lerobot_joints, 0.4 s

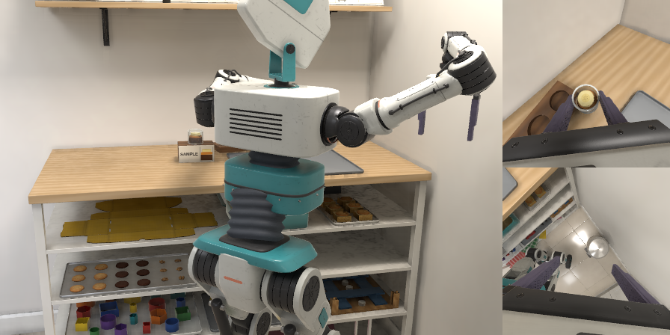R joints 2 119 19 108 125 -98 25, 340 -399 234, 0 0 -100, 0 -100 0, 128. L joints 100 30 -117 50 -88 46 31, 773 335 72, 61 7 -79, 11 -99 0, 59. Torso joints 315. Base. Camera -1274 -777 560, 81 53 -27, 55 -84 1
{"right_j1.pos": 1.6, "right_j2.pos": 119.5, "right_j3.pos": 18.8, "right_j4.pos": 107.6, "right_j5.pos": 124.6, "right_j6.pos": -98.2, "right_j7.pos": 24.8, "right_grip.pos": 100, "left_j1.pos": 100.5, "left_j2.pos": 30.1, "left_j3.pos": -116.7, "left_j4.pos": 50.0, "left_j5.pos": -88.0, "left_j6.pos": 45.5, "left_j7.pos": 31.2, "left_grip.pos": 46, "t1.pos": 315.3, "forward.pos": 0.0, "left.pos": 0.0, "turn_left.pos": 0.0}

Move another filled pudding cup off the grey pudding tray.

{"right_j1.pos": 1.6, "right_j2.pos": 119.4, "right_j3.pos": 18.8, "right_j4.pos": 107.6, "right_j5.pos": 124.5, "right_j6.pos": -98.3, "right_j7.pos": 24.8, "right_grip.pos": 100, "left_j1.pos": 98.4, "left_j2.pos": 31.5, "left_j3.pos": -113.8, "left_j4.pos": 43.9, "left_j5.pos": -84.4, "left_j6.pos": 45.8, "left_j7.pos": 22.0, "left_grip.pos": 40, "t1.pos": 315.3, "forward.pos": -0.1, "left.pos": 0.0, "turn_left.pos": 0.0}
